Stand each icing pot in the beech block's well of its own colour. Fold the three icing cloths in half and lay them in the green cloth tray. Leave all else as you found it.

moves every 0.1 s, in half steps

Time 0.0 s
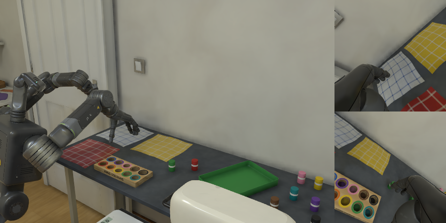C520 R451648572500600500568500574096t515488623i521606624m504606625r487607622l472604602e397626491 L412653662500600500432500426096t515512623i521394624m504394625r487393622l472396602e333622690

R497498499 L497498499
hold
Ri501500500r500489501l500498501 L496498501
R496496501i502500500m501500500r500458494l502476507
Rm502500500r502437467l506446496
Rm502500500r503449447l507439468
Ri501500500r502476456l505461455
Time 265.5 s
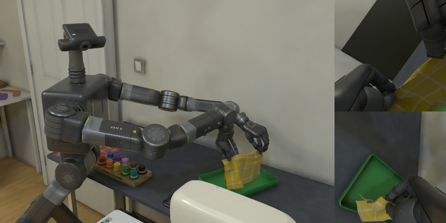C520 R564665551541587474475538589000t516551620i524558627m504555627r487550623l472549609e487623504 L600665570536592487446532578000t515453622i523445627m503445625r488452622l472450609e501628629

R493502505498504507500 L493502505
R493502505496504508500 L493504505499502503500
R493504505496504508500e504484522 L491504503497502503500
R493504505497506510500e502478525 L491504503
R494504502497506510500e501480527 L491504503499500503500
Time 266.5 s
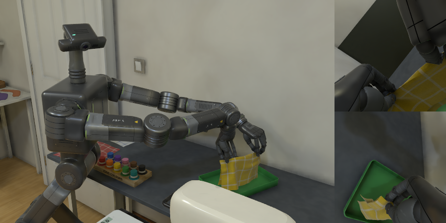C520 R562669553527591468477538589000t516551620i524558627m504555627r487548622l472549609e488616515 L598669572531594484446532578000t515453622i523445627m503445625r488452622l472450609e500630631

hold
R497498497
hold
hold
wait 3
R493496498
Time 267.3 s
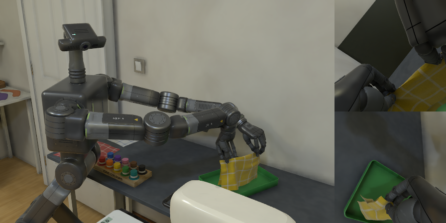C520 R562669553526591468477538589000t516551620i524558627m504555627r487548622l472549609e489615516 L597669572531594484446532578000t515453622i523445627m503445625r488452622l472450609e500630631

hold
hold
hold
hold
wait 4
R498500494 L499498496
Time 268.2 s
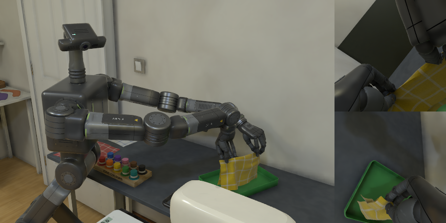C520 R562669553526591468477538589000t516551620i524558627m504555627r487548622l472549609e489616515 L597669572531594484446532578000t515453622i523445627m503445625r488452622l472450609e500630631

R499502492 L500502494
R499506490 L501506491
R500510489501500497500e500500494 L500510489
R502514487e499500492 L502512489
R500516487501500497500e499504492 L501516491
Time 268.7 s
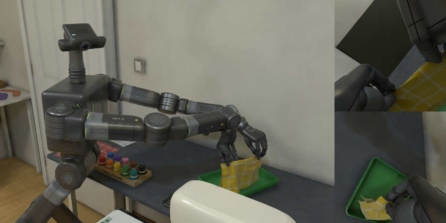C520 R563671551527591468477538589000t516551620i524558627m504555627r487549622l472549609e489616514 L598672570531594484446532578000t515453622i523445627m503445625r488452622l472450609e500630627

R496520495e497508497 L498518494
R494520502e497508503 L494520502
R491520510e498510505 L491520510
R489520512e496512508 L489520517
R488520515 L489518517498500501500
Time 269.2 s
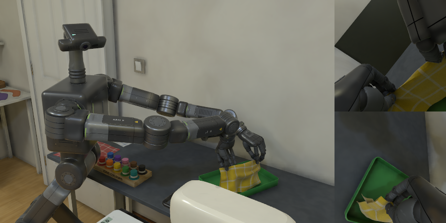C520 R562677552528591469477538590000t516551620i524558627m504555627r487549622l472549609e488618514 L598678571531594484446532578000t515453622i523445627m503445625r488452622l472450609e499633627

R486522515 L487520517
R486520515501500502500 L487518517
R485516518 L488518519501500502500
R486516520503500501500 L488516519499500503500
R487518517 L486516520499500503500
